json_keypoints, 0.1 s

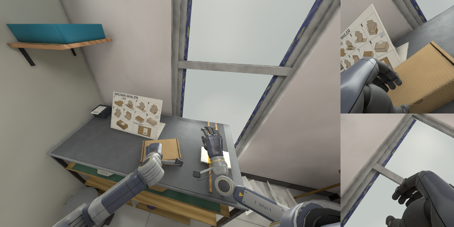R 499 -229 1059, 94 -2 -34, 34 -1 94, 30, tips 15 24 124, 21 69 125, 4 69 125, -13 70 121, -28 72 110. L 463 13 955, 24 0 -97, -97 2 -24, 36, tips 15 -21 124, 21 -72 125, 4 -72 125, -13 -73 122, -28 -75 109. Base. Camera 118 -12 1510, 78 -9 -62, -11 -99 0
{"right": {"points": [386.1, -226.4, 1100.1, 490.2, -228.4, 1035.4, 507.3, -228.7, 1082.4], "thumb": [14.9, 24.4, 124.0], "index": [21.0, 69.3, 125.3], "middle": [4.1, 69.3, 125.4], "ring": [-12.8, 69.9, 121.4], "little": [-27.5, 71.7, 109.6]}, "left": {"points": [434.1, 13.8, 1071.9, 436.2, 13.9, 948.7, 490.3, 12.5, 962.2], "thumb": [14.9, -21.3, 124.4], "index": [20.6, -72.0, 125.5], "middle": [3.8, -72.3, 125.2], "ring": [-12.7, -73.0, 121.6], "little": [-27.6, -74.9, 109.0]}, "base": [0.0, 0.0, 0.000]}

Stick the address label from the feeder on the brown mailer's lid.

{"right": {"points": [385.0, -227.2, 1100.2, 489.2, -229.2, 1035.7, 506.3, -229.5, 1082.5], "thumb": [14.8, 24.5, 124.0], "index": [21.1, 69.6, 125.2], "middle": [3.8, 69.6, 125.6], "ring": [-12.8, 69.9, 121.3], "little": [-27.5, 71.9, 109.6]}, "left": {"points": [433.3, 13.1, 1072.3, 435.4, 13.1, 949.1, 489.3, 11.8, 962.6], "thumb": [14.8, -21.1, 124.0], "index": [20.6, -72.2, 125.5], "middle": [3.8, -71.7, 124.8], "ring": [-12.7, -72.8, 121.5], "little": [-27.7, -75.0, 109.0]}, "base": [9.4, 11.2, 0.026]}
